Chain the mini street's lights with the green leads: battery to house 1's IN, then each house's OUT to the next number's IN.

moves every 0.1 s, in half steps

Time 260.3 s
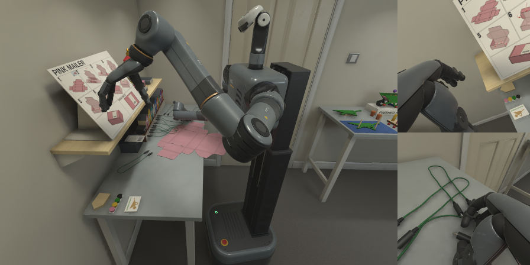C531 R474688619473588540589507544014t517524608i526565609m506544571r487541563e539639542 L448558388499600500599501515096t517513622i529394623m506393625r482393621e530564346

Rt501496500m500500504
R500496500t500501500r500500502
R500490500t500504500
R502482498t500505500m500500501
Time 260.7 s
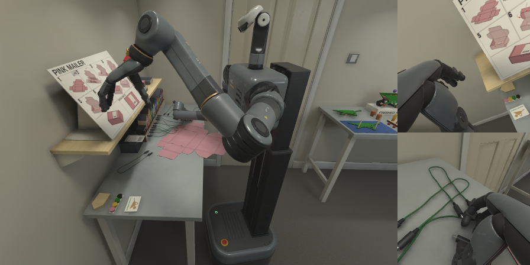C531 R473687619473588540589507544014t518524608i526566609m506544574r487540566e539639542 L448558388499600500599501515096t517513622i529394623m506393625r482393621e530564346

R505474491
R510470483
R513468474
R515472474
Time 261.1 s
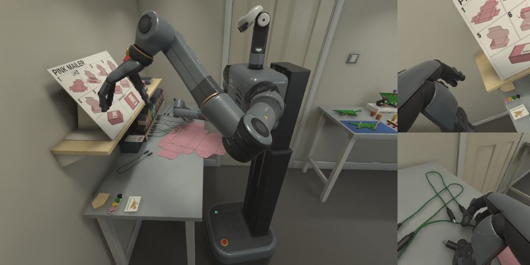C531 R476681615473588540589507544012t518527608i526566609m506544575r487540566e542640540 L448558388499600500599501515096t517513622i529394623m506393625r482393621e530564346

R511480478
R506488487
hold
R500500500
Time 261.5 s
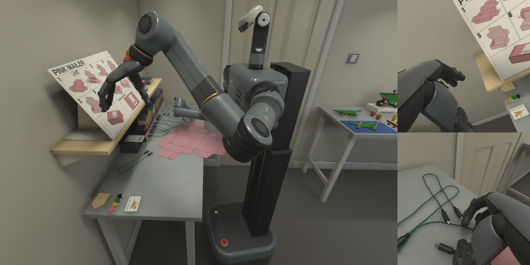C531 R477678613473588540589507544012t518527608i526566609m506544575r487540566e544640538 L448558388499600500599501515096t517513622i529394623m506393625r482393621e530564346

hold
hold
hold
hold
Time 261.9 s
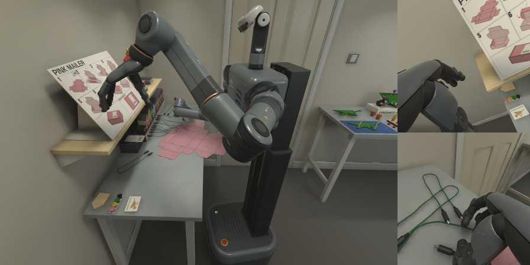C531 R477678613473588540589507544012t518527608i526566609m506544575r487540566e544640538 L448558388499600500599501515096t517513622i529394623m506393625r482393621e530564346

hold
hold
hold
hold
